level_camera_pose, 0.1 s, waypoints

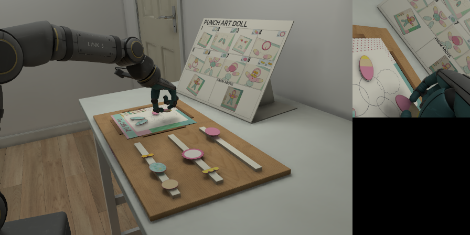R -49 304 834, 1 100 0, 78 0 63, 8, tips 15 24 90, 15 53 91, 5 37 55. Camera 1129, -3 36 93, 100 7 0
R488576458501600500578500563008t500500500i500500500m500500500

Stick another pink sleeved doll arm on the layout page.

R486578461500600500573500569000t500502499i501496498
